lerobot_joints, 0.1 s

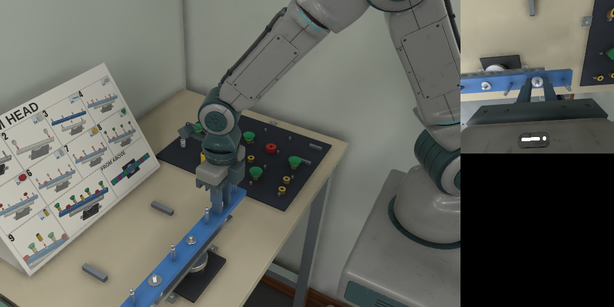R joints -37 26 -13 119 9 37 18, 443 189 102, -1 0 -100, 0 -100 0, 23. Torso joints 566. Base. Camera 97 761 738, 40 -69 -60, -86 -51 2
{"j1.pos": -37.2, "j2.pos": 25.6, "j3.pos": -13.1, "j4.pos": 119.4, "j5.pos": 9.4, "j6.pos": 36.6, "j7.pos": 18.0, "grip.pos": 21, "t1.pos": 565.8, "forward.pos": 0.0, "left.pos": 0.0, "turn_left.pos": 0.0}

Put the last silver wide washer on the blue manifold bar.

{"j1.pos": -37.2, "j2.pos": 25.6, "j3.pos": -13.1, "j4.pos": 119.4, "j5.pos": 9.4, "j6.pos": 36.6, "j7.pos": 18.0, "grip.pos": 31, "t1.pos": 565.8, "forward.pos": 0.0, "left.pos": 0.0, "turn_left.pos": 0.0}
